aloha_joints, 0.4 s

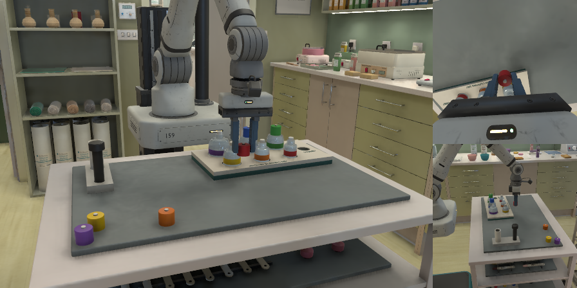R joints -3 29 108 -1 44 13, 565 28 95, -1 -1 -100, -16 -99 1, 28. Torso joints 520. Base. Camera 1320 -330 351, -89 35 -29, 36 93 1
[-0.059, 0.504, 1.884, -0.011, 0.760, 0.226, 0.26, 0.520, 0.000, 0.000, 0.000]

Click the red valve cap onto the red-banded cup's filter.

[-0.247, 0.435, 1.947, -0.002, 0.769, 0.407, 0.18, 0.520, 0.000, 0.000, 0.000]
